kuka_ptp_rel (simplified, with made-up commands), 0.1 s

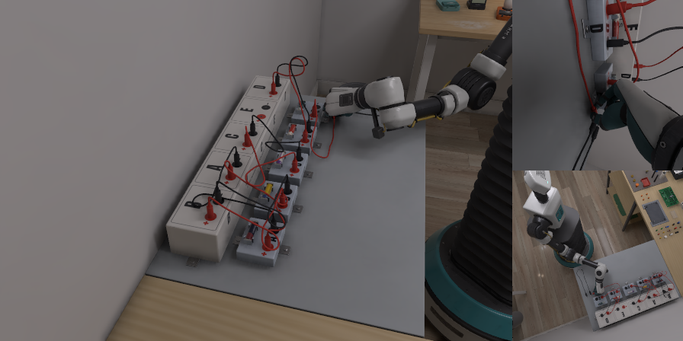R joints 28 5 74 -50 -83 16, 504 -423 833, -39 -59 -70, 83 -56 1, 0, tips 15 37 124, 16 59 127, 6 44 70, -10 40 62, -21 39 56. Torso joints 314. Base. Camera 1333 447 1576, -42 -66 -63, -84 55 -2

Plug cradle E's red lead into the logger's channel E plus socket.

SET_middle({middle_x 0.0, middle_y 0.1, middle_z -1.5})
SET_ring({ring_x 0.9, ring_y -0.1, ring_z -1.2})
